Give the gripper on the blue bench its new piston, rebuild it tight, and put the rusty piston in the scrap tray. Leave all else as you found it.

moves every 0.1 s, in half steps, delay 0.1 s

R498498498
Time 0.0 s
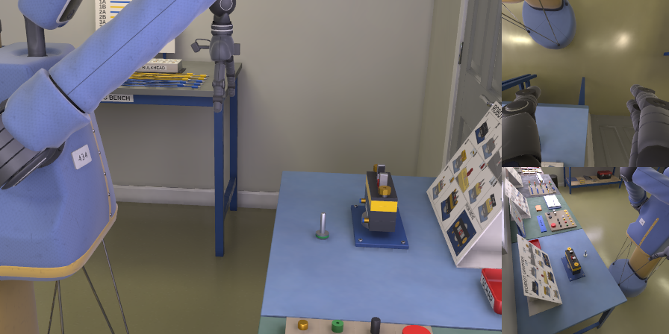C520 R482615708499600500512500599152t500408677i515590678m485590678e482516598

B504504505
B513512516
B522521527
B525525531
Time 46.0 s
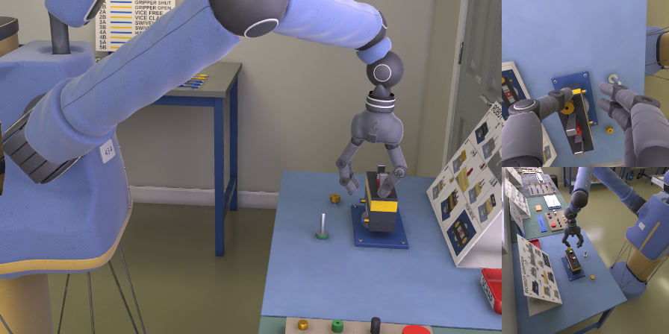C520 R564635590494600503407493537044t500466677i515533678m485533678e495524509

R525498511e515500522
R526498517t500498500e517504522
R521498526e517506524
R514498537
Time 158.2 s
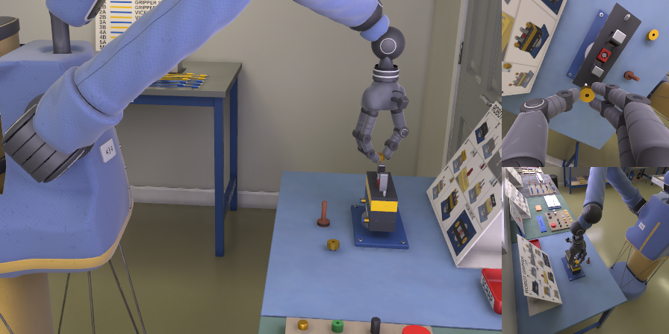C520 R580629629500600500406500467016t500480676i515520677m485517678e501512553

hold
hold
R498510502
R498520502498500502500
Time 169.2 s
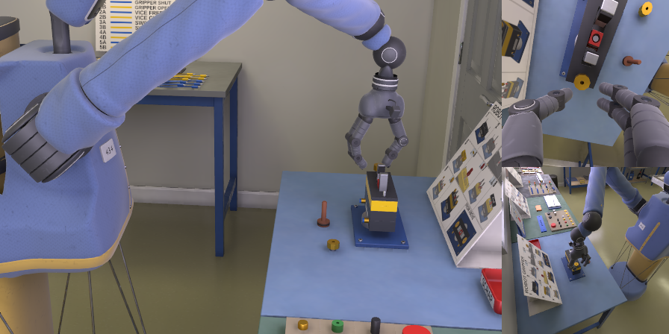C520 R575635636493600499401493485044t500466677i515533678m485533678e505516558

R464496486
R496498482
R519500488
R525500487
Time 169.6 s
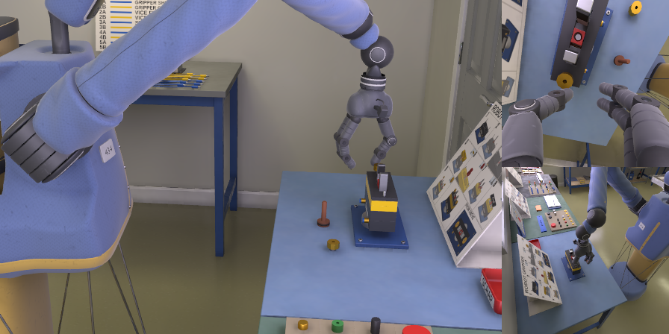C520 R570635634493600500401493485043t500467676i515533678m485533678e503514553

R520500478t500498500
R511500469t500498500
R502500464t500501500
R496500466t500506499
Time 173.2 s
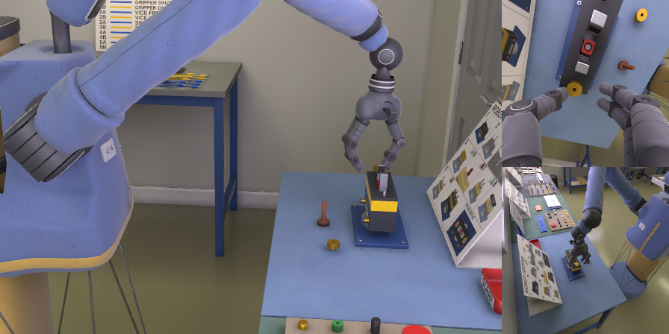C520 R574635629493600500401493485053t500457677i515533678m485533678e503515551

R497498470t500510499
R505498477t500512498e500502500
R523498503t500512498
R532498535
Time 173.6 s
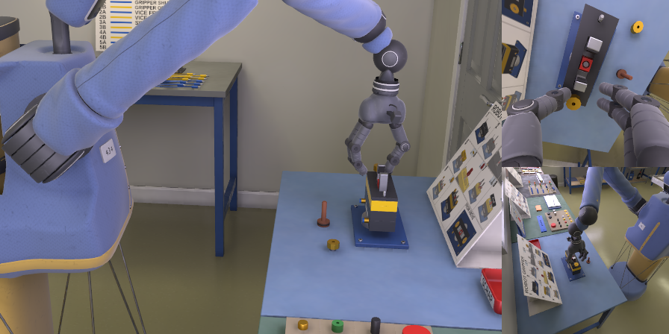C520 R576635624493600500401493485043t500467676i515533678m485533678e503515550

R511500561
R476498569t500498501
R446496542t500496501
R440496507t500496501
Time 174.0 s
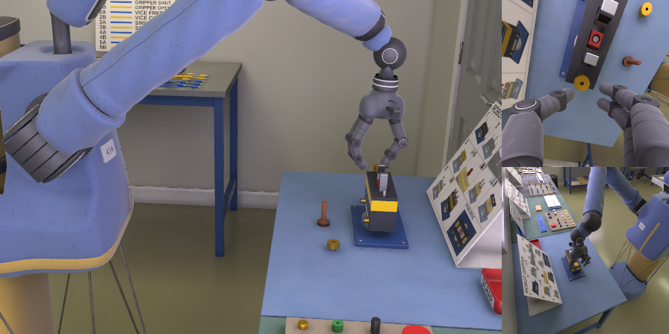C520 R575636636493600499401493485041t500469676i515533678m485533678e505516558

R466496486
R498498484
R519500488
R525500487t500498500
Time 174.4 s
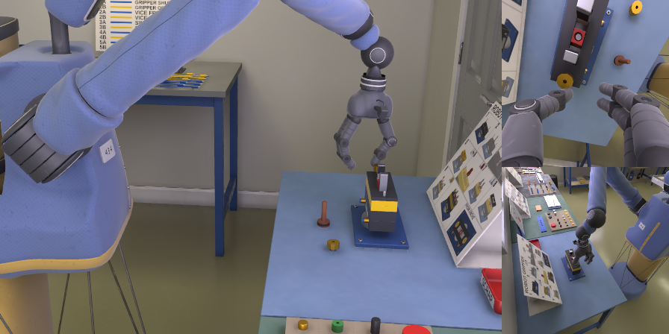C520 R570635634493600500401493485042t500468676i515533678m485533678e503515553

R520500478e502502502
R511498469t500497500
R500498466t500501500
R494498466t500506499
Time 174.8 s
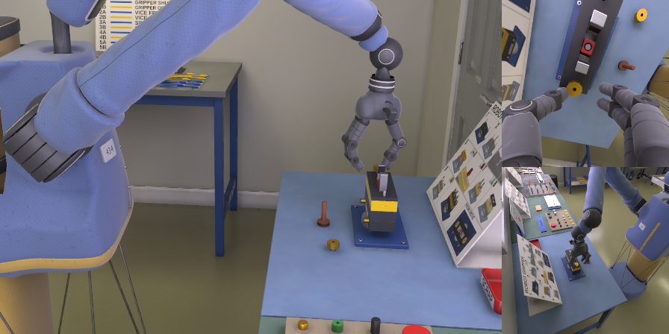C520 R574635629493600500401493485053t500457677i515533678m485533678e503515551

R496498468t500510499
R505498475t500512499
R523498505t500511499
R532500537t500508499
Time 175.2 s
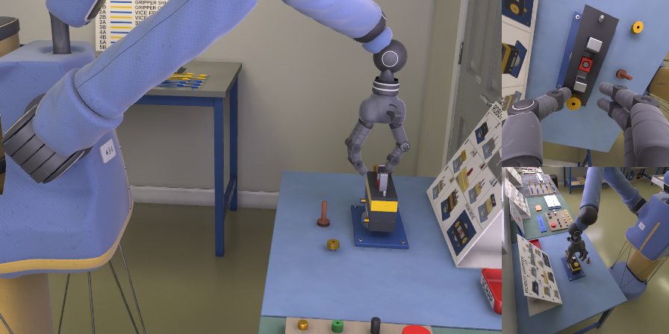C520 R576635624493600500401493485043t500467677i515533678m485533678e503515550

R511500563t500502499
R476498567t500497500
R446496540
R438496507
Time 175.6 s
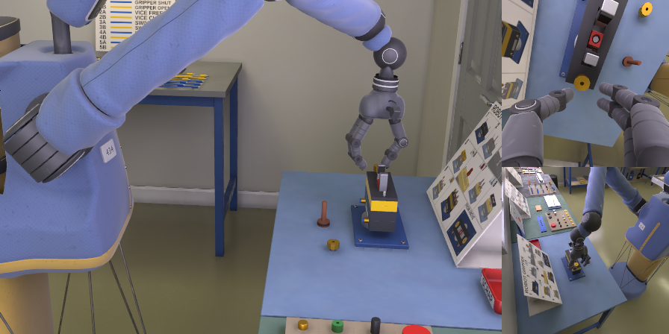C520 R575636636493600499401493485042t500468676i515533678m485533678e505516557

R466496486t500498500e493494475
R500498484
R519500488
R525500487
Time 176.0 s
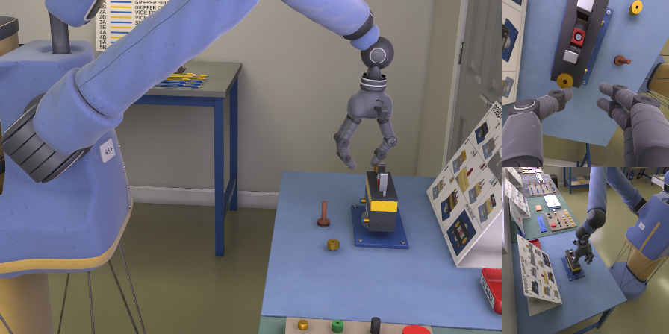C520 R571635633493600500401493485043t500467676i515533678m485533678e503515553

R520498478t500498501
R511498469t500498501
R500498466
R494500466t500506499
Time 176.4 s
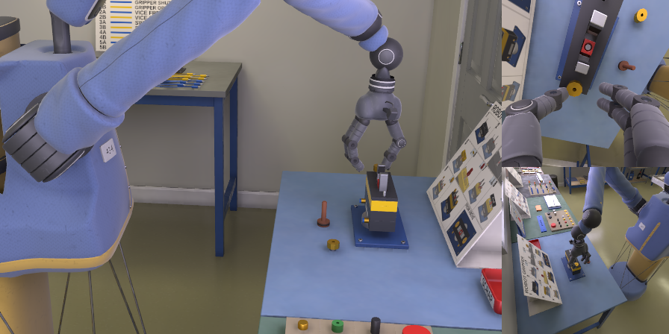C520 R574635629493600500401493485053t500457678i515533678m485533678e503515551

R497500470t500510499
R505500477t500503499i500496500m500495500
R521500512499500494500i500495500m500494500
R533504542500500486500t500497499i500495500m500494500
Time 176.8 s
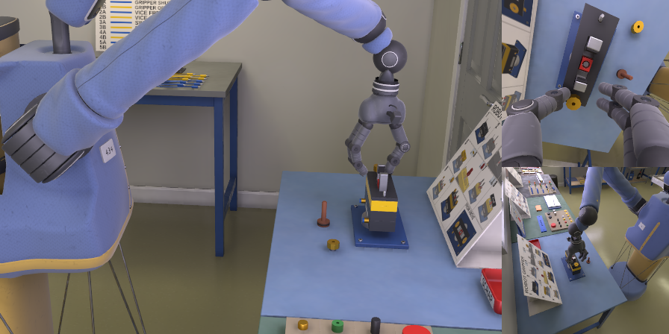C520 R577636625495600500401495485046t500461677i515530678m485529678e503515549

R525504539i500495500m500495500
Rt500501500i500501500m500499500
Rt500508499i500497499m500496499
Rt500503500i500497500m500499500
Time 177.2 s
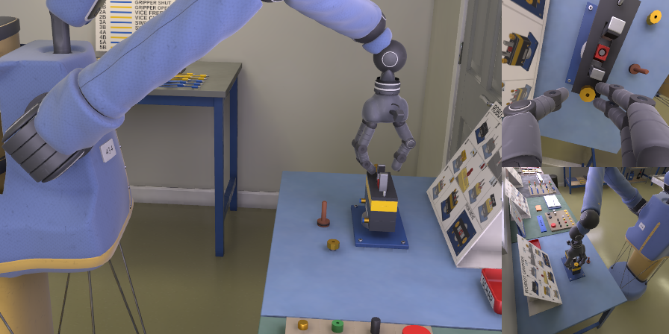C520 R580637630499600500401499485044t500460677i515527678m485525678e505516552

R498496502t500509500
Rt500503500i500499500m500497500
Rt500513497i500492498m500490497
Rt500505500i500500501m500501500
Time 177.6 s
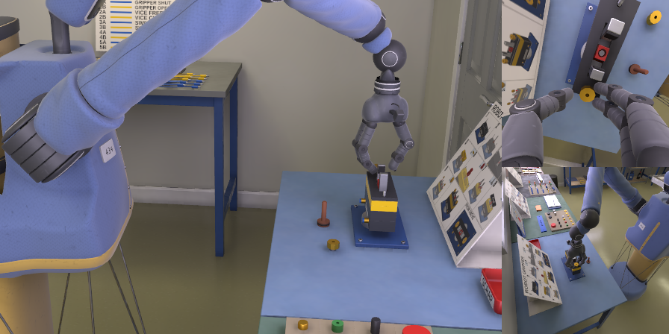C520 R580636630499600500401499485033t500468676i515524678m485523678e505516552

R498496500i500501501m500503501
Rt500499501i500499500m500500501
Rt500509497i500492497m500493497
Rt500502501i500501500m500502500
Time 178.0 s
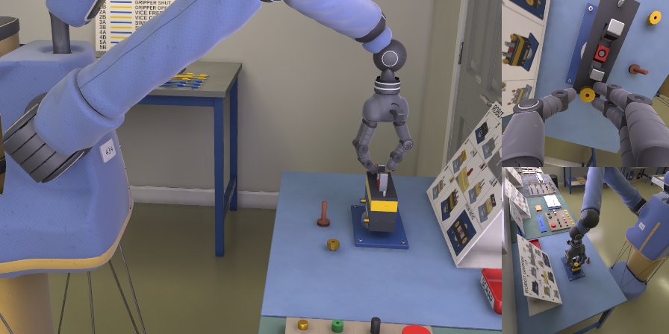C520 R580636629499600500401499485026t500473676i515522678m485521678e504516552

R498498502500488498500t500500501e499496506
R498496504500468498500i500504501m500505501
R496496504500464500500i500501500m500501500
hold
